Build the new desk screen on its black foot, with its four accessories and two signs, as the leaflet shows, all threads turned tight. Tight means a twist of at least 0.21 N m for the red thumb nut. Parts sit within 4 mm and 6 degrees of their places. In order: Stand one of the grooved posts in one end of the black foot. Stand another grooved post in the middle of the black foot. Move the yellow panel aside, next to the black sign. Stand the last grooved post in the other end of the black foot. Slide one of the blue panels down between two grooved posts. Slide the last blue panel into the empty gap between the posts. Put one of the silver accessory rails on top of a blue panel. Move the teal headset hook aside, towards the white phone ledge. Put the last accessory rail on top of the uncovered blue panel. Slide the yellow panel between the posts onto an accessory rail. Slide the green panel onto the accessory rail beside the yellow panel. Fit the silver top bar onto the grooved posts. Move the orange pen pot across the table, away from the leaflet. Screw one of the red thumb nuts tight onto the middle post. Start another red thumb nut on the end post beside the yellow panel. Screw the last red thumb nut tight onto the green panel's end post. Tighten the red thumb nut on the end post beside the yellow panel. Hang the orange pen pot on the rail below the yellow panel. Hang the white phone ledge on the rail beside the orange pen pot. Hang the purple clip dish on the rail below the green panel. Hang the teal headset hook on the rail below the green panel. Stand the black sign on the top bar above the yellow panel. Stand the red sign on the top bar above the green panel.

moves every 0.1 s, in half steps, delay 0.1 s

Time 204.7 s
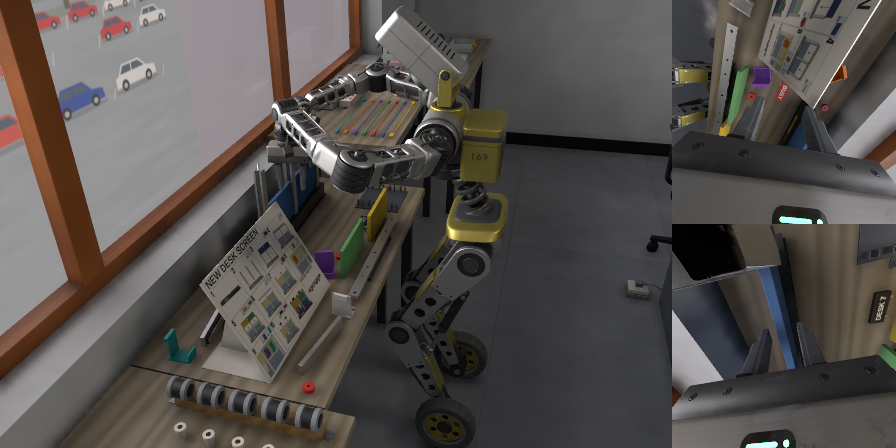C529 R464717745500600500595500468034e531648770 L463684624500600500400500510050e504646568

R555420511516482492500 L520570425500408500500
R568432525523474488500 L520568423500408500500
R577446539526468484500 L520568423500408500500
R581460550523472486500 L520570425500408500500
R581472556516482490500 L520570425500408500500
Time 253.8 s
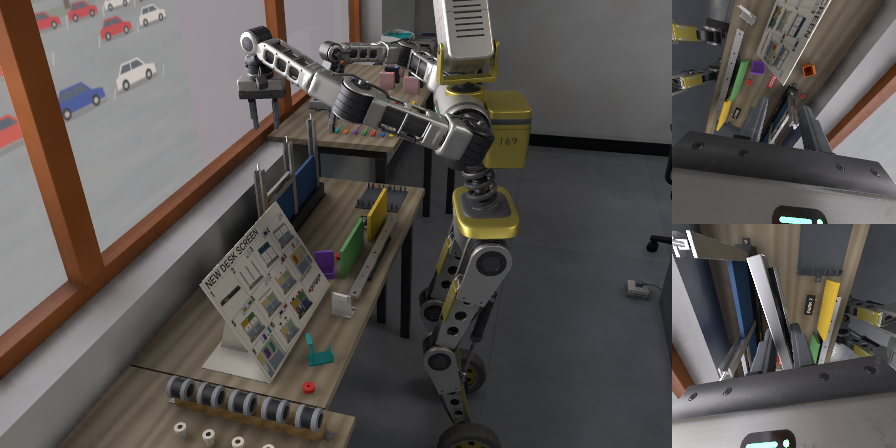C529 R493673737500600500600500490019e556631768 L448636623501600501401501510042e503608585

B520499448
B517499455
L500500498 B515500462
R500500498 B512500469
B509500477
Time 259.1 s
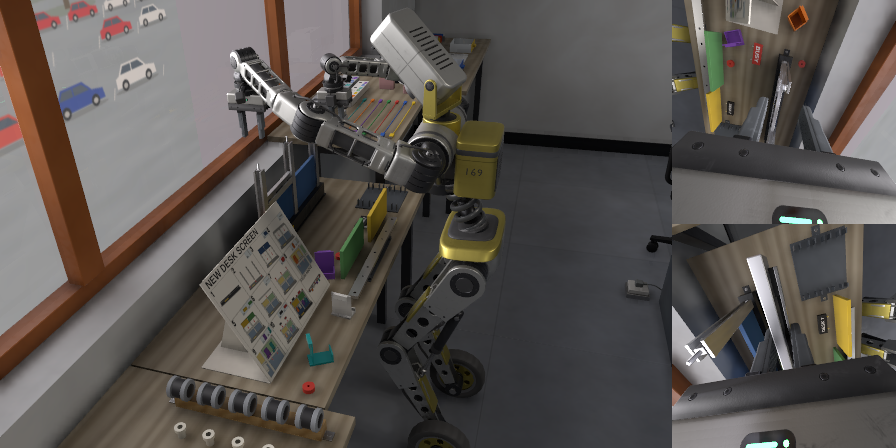C529 R492686754508600504593494462019e559647771 L434657659501600501406501533042e479629609

R436444471503502498500e438430447
R430450470498496507500e447446450
R421466472492490513500e452472456
R416486475490488517500
R430504483492492513500
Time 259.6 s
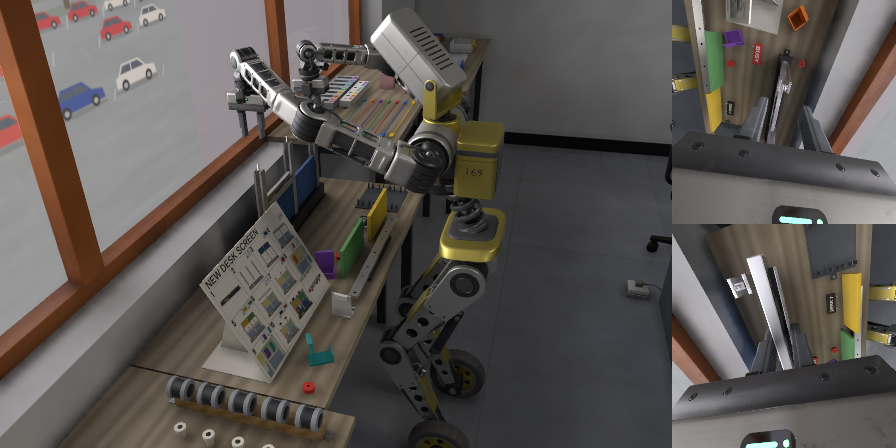C529 R473673746505600502594496465019e541633757 L435657659501600501406501533042e479629609

R453512490496496508500
R478510497
R493504500
hold
hold
R502508499
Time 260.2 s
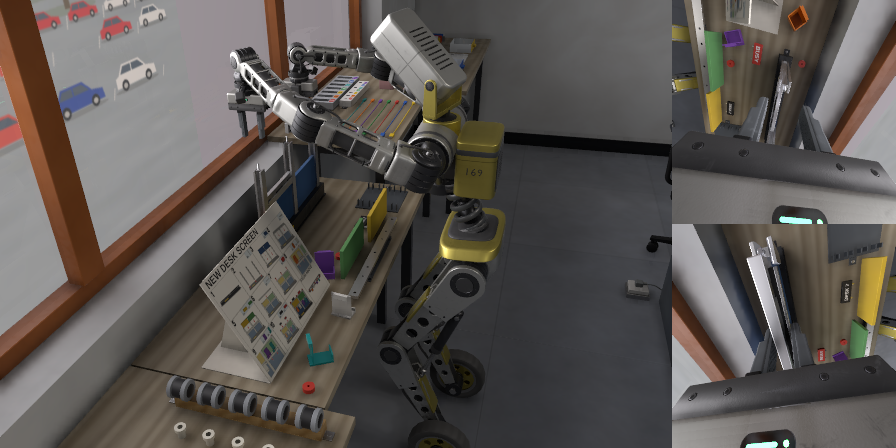C529 R464675745500600500595500468019e534635752 L435657659501600501406501533042e479629609

R503518498
R503530498
R502536499
R500536500
R500530500
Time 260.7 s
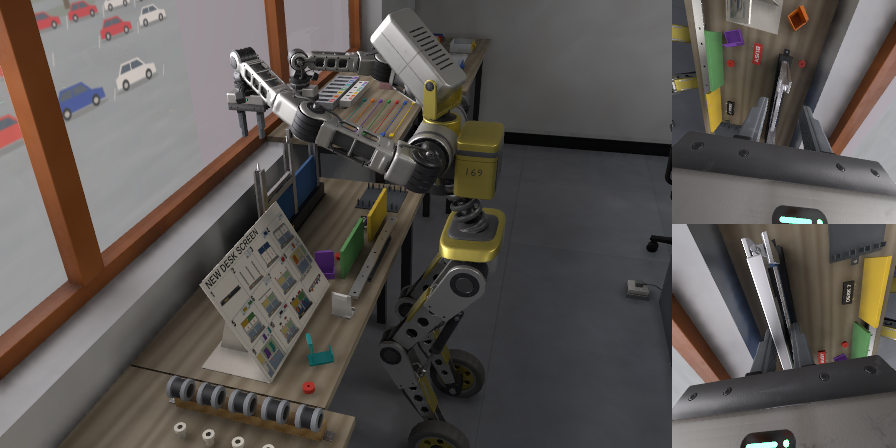C529 R464681744500600500595500468019e535637754 L435657659501600501406501533042e479629609

R501516502
hold
R500500500
hold
R500504500
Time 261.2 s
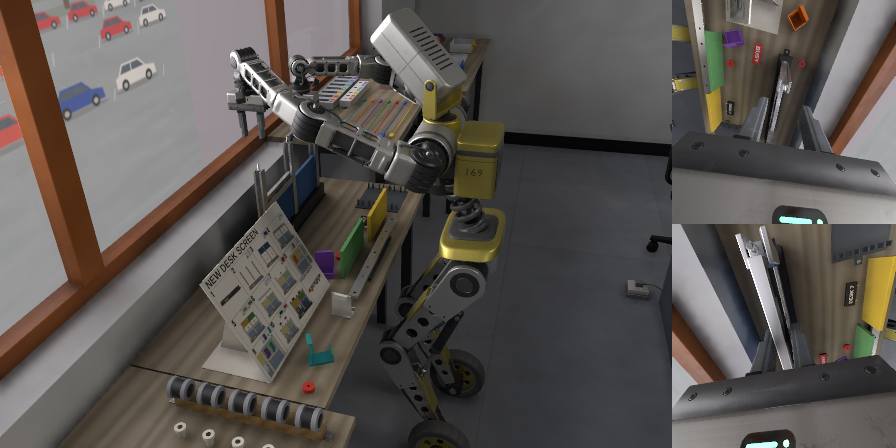C529 R464685744500600500595500468019e535639755 L435657659501600501406501533042e479629609

R500522500
R500544500
R500562500
R499572498
R500576500
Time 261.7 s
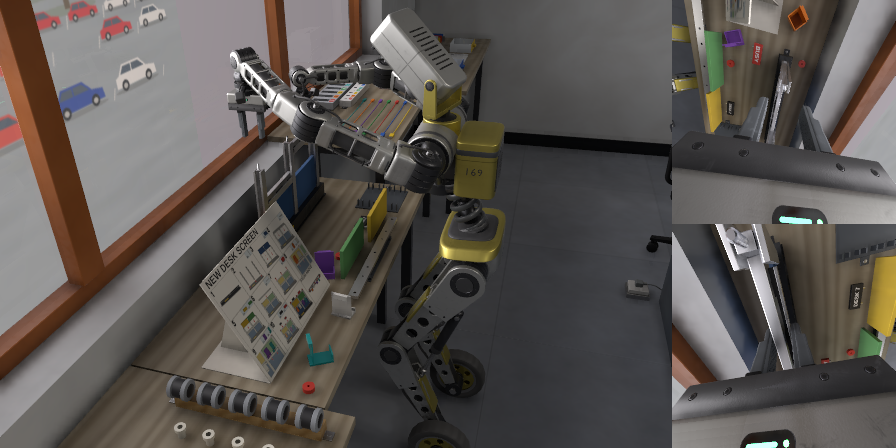C529 R464696744500600500595500468019e535643756 L435657659501600501406501533042e479629609

R500574500
R500566500
R500558500
R500542500
R500526500
